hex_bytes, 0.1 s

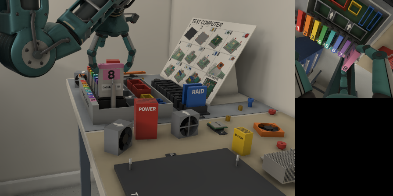R -103 175 823, -7 98 18, 33 19 -92, 123, tips 0 -116 131, 41 23 154, -40 23 154. Base. Camera 331, 1 32 95, 100 -3 0

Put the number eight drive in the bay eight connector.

80880081E800800800441800800800800800800800800800800800800
